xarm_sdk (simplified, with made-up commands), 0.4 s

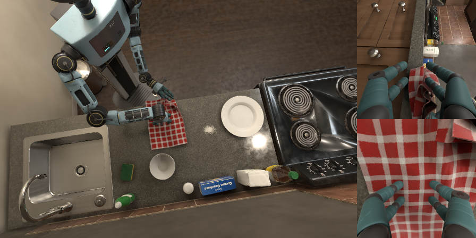R 498 -138 927, 1 -1 -100, 71 71 0, 50, tips 18 -33 131, 19 33 131, -19 33 131, -19 -33 131. L 443 19 898, 99 -5 -10, 10 0 99, 35, tips 18 26 131, 19 -26 131, -19 -25 131, -19 26 131. Camera 740 -278 2153, -13 17 -98, 81 59 -1
right.set_servo_cartesian([498.2, -138.0, 927.4, 180.0, 0.4, 135.0])
right.set_gripper_position(380)
right.move_thumb(18.3, -32.9, 130.8)
right.move_index(18.6, 33.2, 131.0)
right.move_middle(-18.6, 33.2, 131.1)
right.move_ring(-18.6, -33.1, 131.0)
left.set_servo_cartesian([443.4, 18.9, 897.6, 95.9, 0.2, 87.2])
left.set_gripper_position(269)
left.move_thumb(18.4, 25.9, 130.8)
left.move_index(18.6, -25.6, 131.1)
left.move_middle(-18.6, -25.4, 131.3)
left.move_ring(-18.6, 25.9, 131.4)

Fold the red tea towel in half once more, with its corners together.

right.set_servo_cartesian([498.4, -137.9, 925.8, 180.1, 0.5, 135.0])
right.set_gripper_position(389)
right.move_thumb(18.3, -32.9, 131.9)
right.move_index(18.6, 33.9, 131.0)
right.move_middle(-18.6, 33.8, 131.2)
right.move_ring(-18.6, -33.9, 131.1)
left.set_servo_cartesian([439.6, 14.9, 898.5, 95.9, 0.1, 87.1])
left.set_gripper_position(98)
left.move_thumb(18.4, 14.9, 130.8)
left.move_index(18.6, -13.6, 131.1)
left.move_middle(-18.6, -14.4, 131.3)
left.move_ring(-18.6, 13.9, 131.4)
